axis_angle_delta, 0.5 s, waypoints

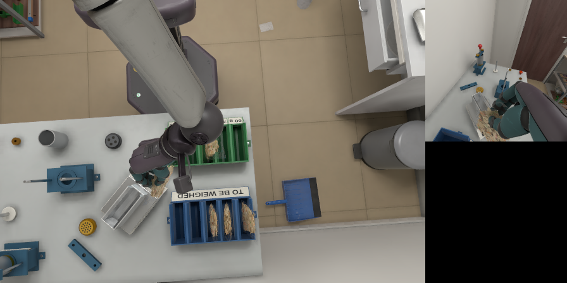R 537 59 376, 47 -4 -88, -8 -100 1, 0, tips 15 39 124, 21 54 125, 3 53 125, -13 50 122, -28 51 109. Base. Camera 522 196 1037, -10 1 -99, 6 100 0

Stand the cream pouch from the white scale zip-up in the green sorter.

position: -9.3 19.1 -1.6; rotation: 0.00 0.01 1.00 23.5; gripper: 0.0; thumb: 0.1 0.3 -0.1; index: 0.1 -0.2 -0.1; middle: 0.0 -0.1 -0.1; ring: 0.0 0.0 0.0; little: 0.0 0.0 0.0
base: 0.0 0.0 0.0
